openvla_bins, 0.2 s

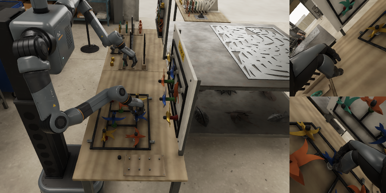R -47 97 1262, 1 77 63, 94 -22 26, 12, tips 17 30 124, 25 61 125, 6 56 125, -13 40 67. L -111 -232 1553, -3 78 62, -99 -13 11, 26, tips 16 -26 124, 25 -68 125, 6 -68 124, -13 -40 66. Base. Camera 913, 4 -79 -62

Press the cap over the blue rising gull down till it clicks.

128 128 128 128 128 128 0 129 132 126 128 127 127 128 127 127 128 128 126 128 128 128 128 128 128 69 128 128 128 128 128 128 128 128 128 128 128 128 128 128 128
